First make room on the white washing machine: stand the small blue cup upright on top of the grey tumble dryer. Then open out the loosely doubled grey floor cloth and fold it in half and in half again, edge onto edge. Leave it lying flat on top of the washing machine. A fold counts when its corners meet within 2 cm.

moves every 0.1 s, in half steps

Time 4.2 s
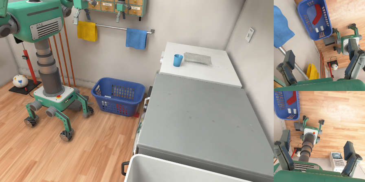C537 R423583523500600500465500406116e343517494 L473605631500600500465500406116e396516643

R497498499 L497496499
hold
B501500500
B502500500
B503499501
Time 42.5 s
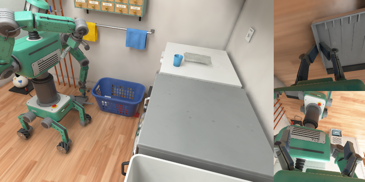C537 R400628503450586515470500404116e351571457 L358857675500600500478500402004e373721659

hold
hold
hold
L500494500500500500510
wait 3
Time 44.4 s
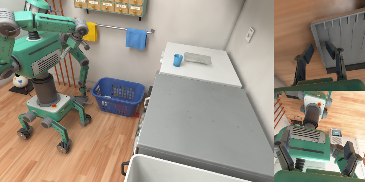C537 R400628503450586515470500404116e351571457 L358857674500600500478500403032e373721659

L501492497
hold
hold
hold
R497496499 L500494500
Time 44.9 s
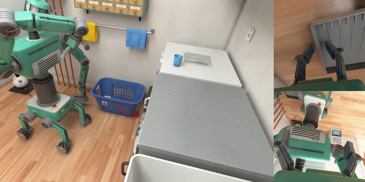C537 R400628503450586515470500404116e351571457 L358857674500600500478500403032e374720659

R497488499e503494503 L500488500e496492502
R497480499e503484503 L500478500e496482502
R497470499e503472501 L498468501e497472499
R497462499e503464503 L499460498e499464498
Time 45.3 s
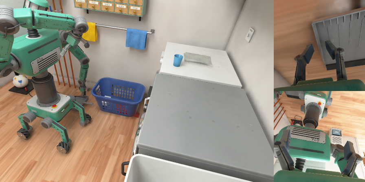C537 R400623503450586515470500404116e351568457 L358852674500600500478500403032e374717660

R499452498e503460503 L499452498e503456501
R497446499e502458504 L499442498e512448508
R497448497e502458504 L499444498e511450506
R497454497e502458504 L499452498e503458501
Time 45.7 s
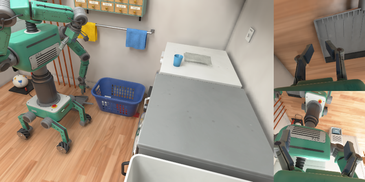C537 R400612503450586515470500404116e351559457 L358841674500600500478500403032e376706661

R497456499e503460503 L501456497e497460499
R497456499e503460503 L499456498e497460499
R497456499e503460503 L499454498e500458500
R497458499e503460503 L499456498e497460499
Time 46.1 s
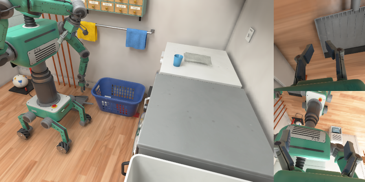C537 R400603503450586515470500404116e351550457 L358832674500600500478500403032e376698661

R497456499e503460503 L500454500e500458500
R497458499e503460503 L497454499e499460498
R497456499e503460503 L499454498e500458500
R497456497e503460503 L501456497e497460499
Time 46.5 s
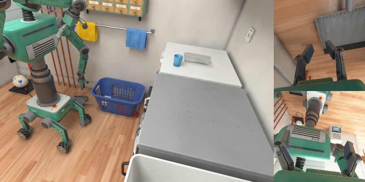C537 R400594503450586515470500404116e351541457 L358823674500600500478500403032e376689661

R497456497e503460503 L500454500e500458500
R497458499e503460503 L500456500e497460499
R497458499e503460503 L500456500e497460499
R497458499e503460503 L499456498e497460499
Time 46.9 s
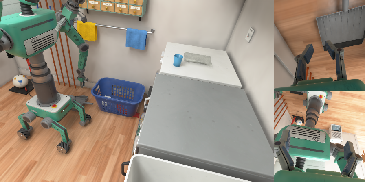C537 R400586503450586515470500404116e351532457 L358815674500600500478500403032e376680661

R497454499e503460503 L497452499e501456502
R497456499e503460503 L497454499e500458500
R497458497e503460503 L499456498e499460498
R497458497e503460503 L499456498e499460498
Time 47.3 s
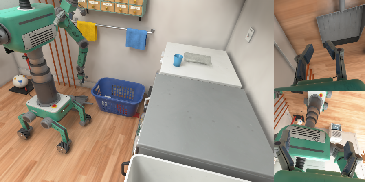C537 R400577503450586515470500404116e351523457 L358806674500600500478500403032e376671661

R497456499e503460503 L499454498e500458500
R497456499e503460503 L499456498e497460499
R497462499e505460502 L499462498e491466495
R497474497e505466502 L499472498e485474491
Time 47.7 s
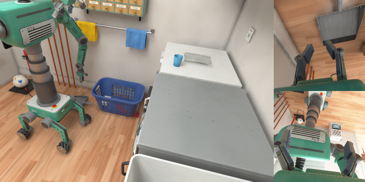C537 R400569503450586515470500404116e351514457 L358798674500600500478500403032e375662660

R497484497e505480502 L499482498e490486493
hold
L500494500
hold
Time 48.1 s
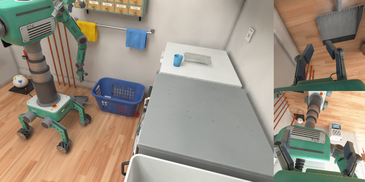C537 R400568503450585515470500404116e351511457 L358797674500600500478500403032e374661659

hold
R496496500
L501494497
L507488490
L518482477
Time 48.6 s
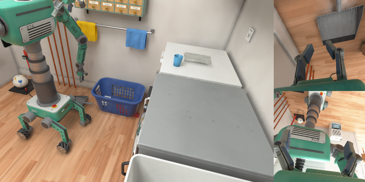C537 R400568504450586515470500404116e351511457 L359796674500600500478500403032e375660660

L530472458502500504500
L542462442502502504500
L555452432502504505500
L561448425501504506500
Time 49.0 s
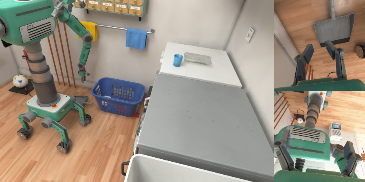C537 R400568503450586515470500404116e351511457 L368789663497600501476500403032e392654656

L562446422501502506500
L560446423502502505500
L564448422502504505500
L565448423502504505500
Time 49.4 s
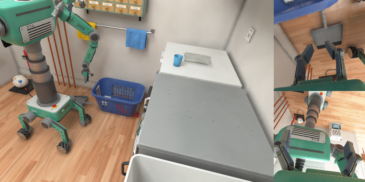C537 R400568503450586515470500404116e351511457 L381778647493600502474500403032e411644643

L565446425502504505500
L565442430502504504500
L565438434502504504500
L567434440502506504500
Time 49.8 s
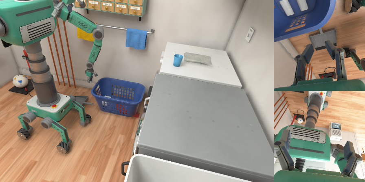C537 R400568503450586515470500404116e351511457 L395766632490599504472501404032e425631627

R497498497 L571432443501506502500
R495500493501498497500 L571432447501506502500
R491508480501496493500 L571430447501506502500
R486516463500492489500 L571430447501508502500
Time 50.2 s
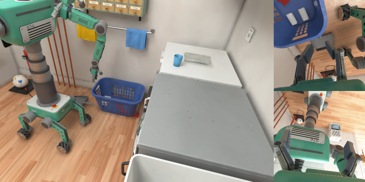C537 R400569502452586515472501404116e350511456 L411752621489599504467501406032e433615614

R480528439502488484500 L569430448501508502500
R475536424501484478500 L569430448501506502500
R472542412500480476500 L569428448501506502500
R471544405499478474500e446506423 L564426446500508500507
